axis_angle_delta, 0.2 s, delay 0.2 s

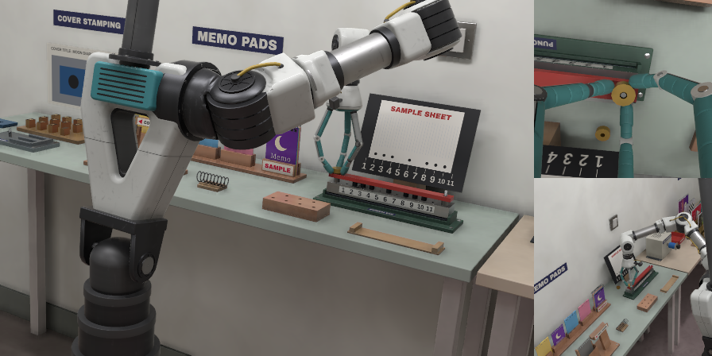R 615 -142 80, 0 0 -100, 37 93 0, 23, tips 0 -18 198, 18 4 199, -13 12 199. Base. Camera -949 -852 530, 83 48 -27, 52 -85 7

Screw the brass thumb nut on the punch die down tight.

position: 0.0 0.0 0.1; rotation: 0.01 -0.01 1.00 5.4; gripper: 3.6; thumb: 0.0 -0.9 0.0; index: 0.6 0.6 0.0; middle: -0.8 0.2 0.0
base: 0.0 0.0 0.0
